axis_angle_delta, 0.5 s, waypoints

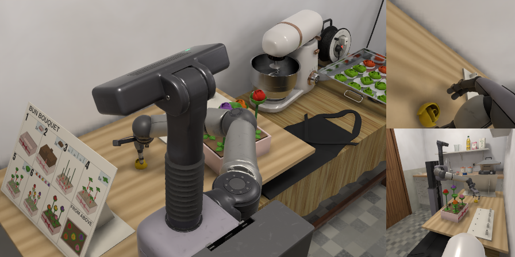R 597 -277 178, 0 0 -100, 85 -53 0, 63, tips 13 2 105, 20 77 106, 5 76 106, -9 34 55. Base. Camera -409 389 1167, 60 -53 -59, -65 -76 2

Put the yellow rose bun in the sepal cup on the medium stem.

position: -0.1 0.0 -3.3; rotation: 0.91 -0.42 0.07 0.2; gripper: 4.8; thumb: 0.0 0.8 0.0; index: 0.0 -0.6 0.0; middle: 0.0 -0.9 0.0; ring: 0.0 0.0 0.0
base: 0.0 0.0 0.0
